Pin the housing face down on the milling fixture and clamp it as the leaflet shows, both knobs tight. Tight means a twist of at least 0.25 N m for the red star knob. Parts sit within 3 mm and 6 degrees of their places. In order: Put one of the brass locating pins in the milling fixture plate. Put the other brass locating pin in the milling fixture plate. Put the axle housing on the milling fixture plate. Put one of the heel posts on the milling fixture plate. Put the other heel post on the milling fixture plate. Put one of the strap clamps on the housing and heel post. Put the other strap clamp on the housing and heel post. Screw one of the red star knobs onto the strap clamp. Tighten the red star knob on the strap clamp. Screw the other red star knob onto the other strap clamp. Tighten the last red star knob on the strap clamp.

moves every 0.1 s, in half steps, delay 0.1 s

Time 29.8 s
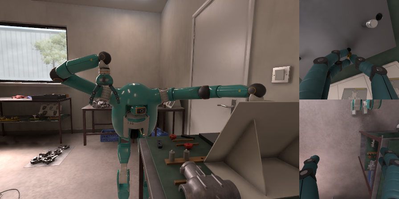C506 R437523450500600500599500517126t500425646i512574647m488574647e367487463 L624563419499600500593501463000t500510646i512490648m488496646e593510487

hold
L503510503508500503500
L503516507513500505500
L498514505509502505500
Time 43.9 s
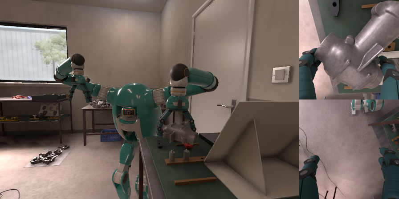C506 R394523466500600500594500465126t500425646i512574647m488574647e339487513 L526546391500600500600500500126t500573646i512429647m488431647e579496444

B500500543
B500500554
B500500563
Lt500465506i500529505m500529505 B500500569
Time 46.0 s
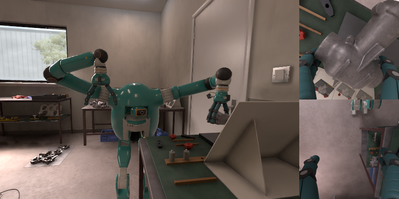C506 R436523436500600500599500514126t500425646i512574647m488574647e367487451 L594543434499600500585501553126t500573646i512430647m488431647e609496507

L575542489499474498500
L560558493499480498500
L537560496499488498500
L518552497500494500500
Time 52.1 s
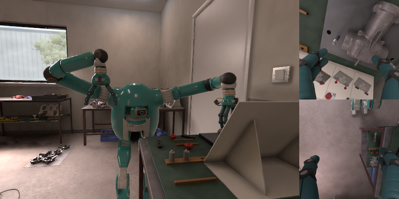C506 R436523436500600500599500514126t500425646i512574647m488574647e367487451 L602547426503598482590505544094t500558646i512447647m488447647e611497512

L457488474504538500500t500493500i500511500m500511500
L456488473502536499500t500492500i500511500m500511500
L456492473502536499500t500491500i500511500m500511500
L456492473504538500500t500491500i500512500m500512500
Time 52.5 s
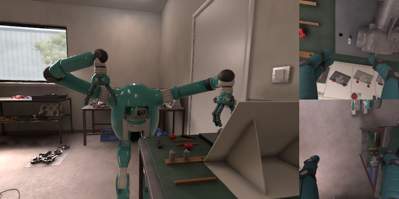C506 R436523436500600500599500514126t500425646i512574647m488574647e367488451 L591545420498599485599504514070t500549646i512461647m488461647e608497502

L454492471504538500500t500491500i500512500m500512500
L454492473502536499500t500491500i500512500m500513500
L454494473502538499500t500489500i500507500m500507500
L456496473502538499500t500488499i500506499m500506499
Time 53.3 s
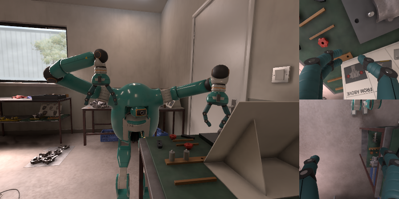C506 R436523436500600500599500514126t500425646i512574647m488574647e367488451 L572542408494599492592503461032t500527646i512478647m488478647e602497484

L454500471501536497500t500494499i500504499m500504499e470494458
L456500473501536497500t500487497i500509498m500508498
L454502473501538497500t500499500i500501500m500501500
L454502471501538497500i500496501m500497501
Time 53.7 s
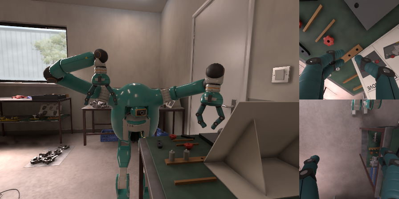C506 R436523436500600500599500514126t500425646i512574647m488574647e367488451 L562542402494600496577502437016t500518644i512485645m488484645e595497475

L454504471501538497500t500505502
L454506471501538497500i500496501m500496501
L454510473499536498500
L454512473498536496500
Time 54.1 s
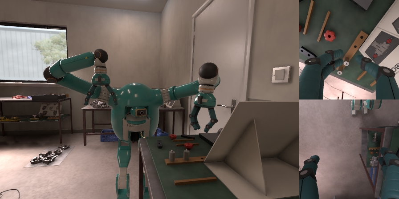C506 R436523436500600500599500514126t500425646i512574647m488574647e367488451 L552543396496600499556502417025t500522645i512479647m488480647e587498465

L457514474498536496500
L457516474498536496500
L458522476499534498500
L463528478499530498500
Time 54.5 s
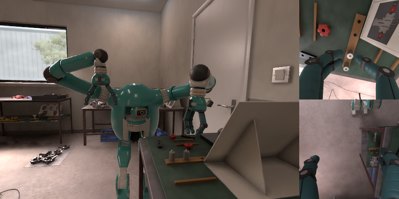C506 R436523436500600500599500514126t500425646i512574647m488574647e367488451 L542547390498600500531500405025t500522645i512479647m488480647e579499458

L471532482499524498500
L479532487499518498500
L489528494499510498500
L495522498
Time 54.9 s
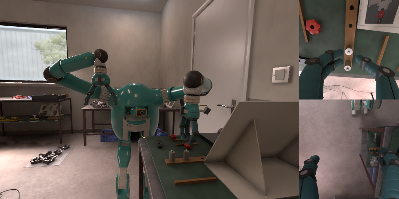C506 R436523436500600500599500514126t500425646i512574647m488574647e367488451 L537553387500600500515500401025t500522645i512479647m488480647e573503453

L497512499
L500504500
hold
hold
L499520498
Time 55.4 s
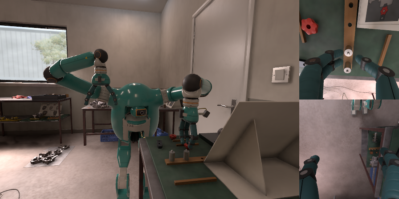C506 R436523436500600500599500514126t500425646i512574647m488574647e367488451 L536556387500600500514500401025t500522645i512479647m488480647e573504453

L499540498
L499544498
L499532498
L500522500
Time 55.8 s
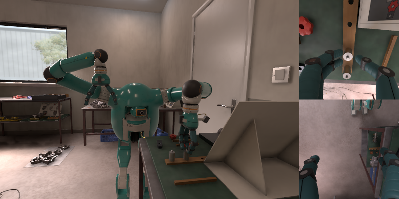C506 R436523436500600500599500514126t500425646i512574647m488574647e367488451 L536562386500600500515500401025t500522645i512479647m488479647e573507453

L500514500
hold
L500502500
hold
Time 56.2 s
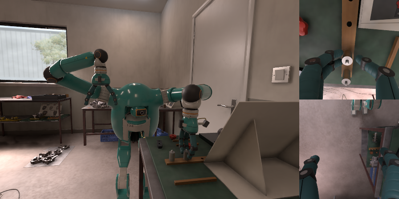C506 R436523436500600500599500514126t500425646i512574647m488574647e367488451 L536565386500600500514500401025t500522645i512479647m488479647e573509452

hold
Lt500495500i500505500m500505500
hold
Lt500495500i500505500m500505500
Lt500495500i500505500m500505500
Lt500495500i500505500m500501500
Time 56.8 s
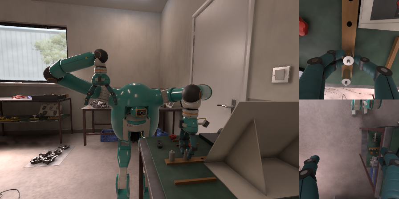C506 R436523436500600500599500514126t500425646i512574647m488574647e367488451 L536566386500600500514500401017t500518645i512484647m488483647e573509452

Lt500500499i500505500
Lt500497499i500502499m500504499
Lt500493497i500505497m500508497
Lt500491497
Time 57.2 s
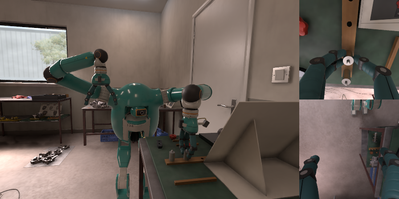C506 R436523436500600500599500514126t500425646i512574647m488574647e367488451 L536565386500600500514500401015t500517646i512486647m488484647e573509452

Lt500491497i500505498
L503488503m500507498
L510466504
L529448512
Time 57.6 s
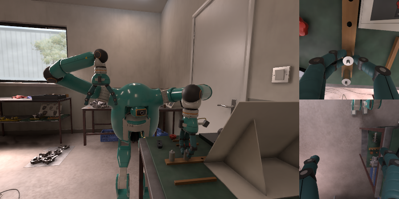C506 R436523436500600500599500514126t500425646i512574647m488574647e367488451 L537565387500600500514500401013t500515645i512487646m488485647e574509453

L557442524m500509497e539466532
L581444534t500491496i500506498
L588450535500502500500t500490496m500510496
L589460537t500489496i500507498
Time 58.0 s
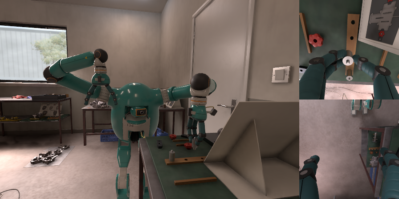C506 R436523436500600500599500514126t500425646i512574647m488574647e366487451 L548553391500600500515500401012t500515645i512487646m488484647e581502459

L591458536t500490496m500511496
L591460538
L591464538
L594468539
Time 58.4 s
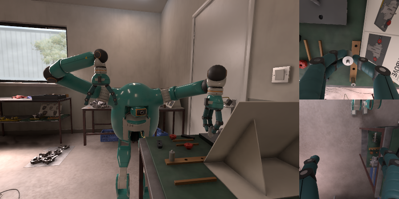C506 R436523436500600500599500514126t500425646i512574647m488574647e366487451 L568544399500600500514500401012t500515645i512487646m488485647e592499470

L596472539
L594474539499500498500
L596476539
L596480539
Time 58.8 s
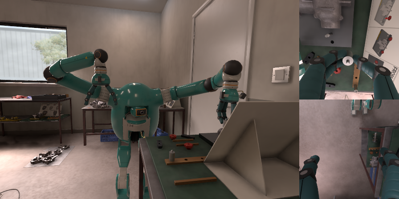C506 R436523436500600500599500514126t500425646i512574647m488574647e366487451 L588538408500600500514500401012t500515645i512487646m488485647e600497481

L598482540500500500500
L597486540e515492537
L598492540e512494534
L598500540499500498500
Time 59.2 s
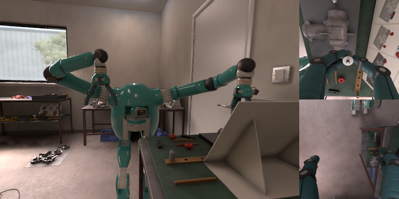C506 R436523436500600500599500514126t500425646i512574647m488574647e366487451 L609534417499600500514500401012t500515645i512487646m488485647e604496490

L597508540
L596522539
L591534536
L578552533
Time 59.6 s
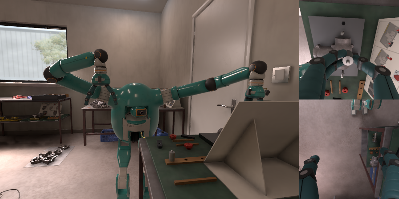C506 R436523436500600500599500514126t500425646i512574647m488574647e366487451 L631536426499600500514500401012t500515645i512487646m488485647e606497494

L564570525499500498500
L546576518
L523568510
L508548503
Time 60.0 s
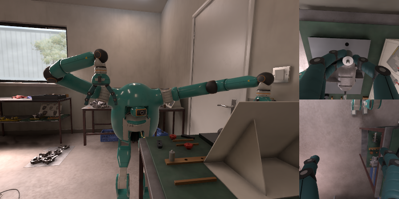C506 R436523436500600500599500514126t500425646i512574647m488574647e366487451 L645550432499600500514500401012t500515645i512487646m488485647e608502497

L500522500
hold
hold
L500498500
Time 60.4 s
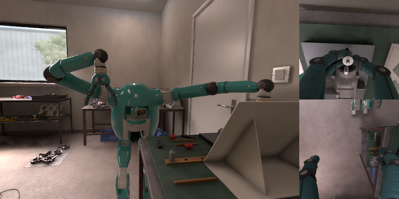C506 R436523436500600500599500514126t500425646i512574647m488574647e366487451 L646557432500600500514500401012t500515645i512487646m488485647e609504498

L501504502
L500514504499498498500
L499520507
L500518504
L500514500
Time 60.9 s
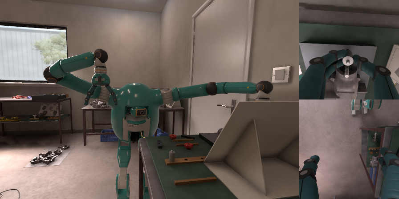C506 R436523436500600500599500514126t500425646i512574647m488574647e367487451 L646560433501600500514500401012t500515645i512487646m488485647e610504500

L497514499
L498512501
L501506502
hold
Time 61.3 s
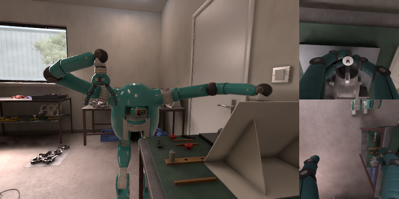C506 R436523436500600500599500514126t500425646i512574647m488574647e367487451 L646563433500600500514500401012t500515645i512487646m488485647e610505500

hold
L500500500500502500500t500492497i500505498m500508497
Lt500497499i500502499m500503499
Lt500501500i500499500m500499500
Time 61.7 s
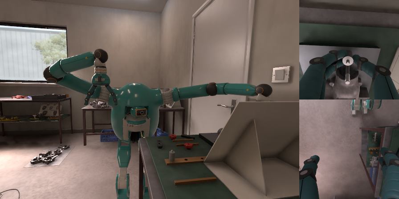C506 R436523436500600500599500514126t500425646i512574647m488574647e367487451 L646563433500600500514500401012t500515645i512487646m488485647e610505500

L500494500t500502500i500498500m500498500
L495472498t500503500i500496500m500497500
L487446495t500504500i500495500m500496500
L465428488t500505500i500494500m500496500
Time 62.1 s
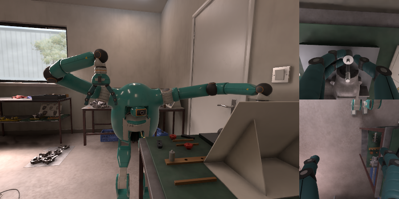C506 R436523436500600500599500514126t500425646i512574647m488574647e367487451 L646561433500600500513500401017t500518646i512485647m488482647e610505500

L442424479t500503500
L423434471e491474493
L410450465
L402468462501500502500m500500499
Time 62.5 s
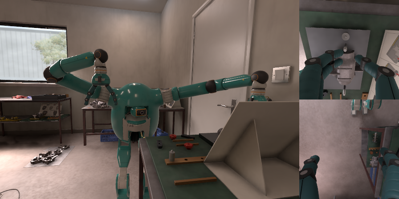C506 R436523436500600500599500514126t500425646i512574647m488574647e367488451 L634545429501600499514499401026t500522646i512479647m488479647e609500499

L400480461
L397488460
L396494463501500502500
L395498461
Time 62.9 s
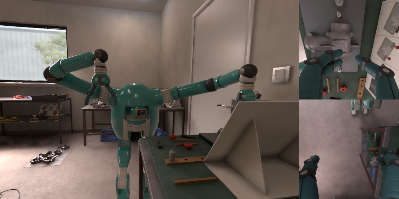C506 R436523436500600500599500514126t500425646i512574647m488574647e367488451 L610540419501600499514499401026t500522646i512479647m488479646e606498492

L398502462501500502500
L398506462e475492454
L398508462501500502500e471494449
L397512460
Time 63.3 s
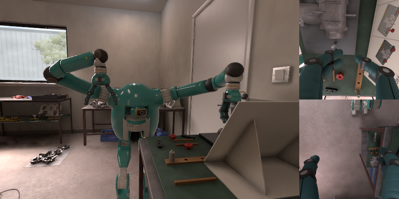C506 R436523436500600500599500514126t500425646i512574647m488574647e367487451 L590540412501600499514499401026t500522646i512479647m488479646e602497485

L397516460
L400516461501500502500
L400518461
L400520461
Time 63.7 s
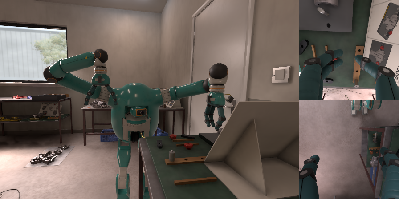C506 R436523436500600500599500514126t500425646i512574647m488574647e367487451 L567543403500600500514500401026t500522646i512479647m488479646e594498473

L400520461
L398522462
L401526463500500500500e434504449
L401528463
